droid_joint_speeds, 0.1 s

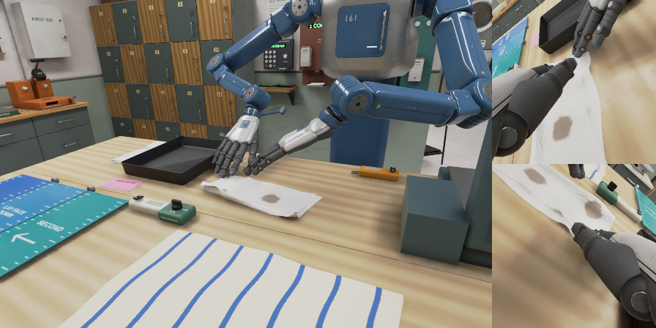R joints 6 62 -43 127 12 -63 67, 529 -324 -14, 0 0 -100, 100 -6 0, 43, tips 78 147 106, 38 207 135, 6 217 144, -25 205 138, -56 174 121. L joints 43 16 -53 86 62 -69 -32, 702 -77 49, 0 0 -100, -17 98 0, 42, tips 80 -147 105, 38 -204 137, 6 -218 145, -25 -205 138, -57 -174 121. Torso joints 519. Camera 1476 151 417, -83 -42 -37, -44 90 -4

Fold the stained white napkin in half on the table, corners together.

[0.00, 0.00, 0.00, 0.00, 0.00, 0.00, 0.00, 0.68, 0.000, 0.000, 0.000, 0.000, 0.000, 0.000, 0.000, 0.000, 0.000, 0.000, 0.000, 0.000, 0.000, 0.000, 0.000, 0.14, -0.12, -0.06, -0.38, 0.48, -0.19, -0.91, 0.69, 0.000, 0.000, 0.000, 0.000, 0.000, 0.000, 0.000, 0.000, 0.000, 0.000, 0.000, 0.000, 0.000, 0.000, 0.000, 0.000]
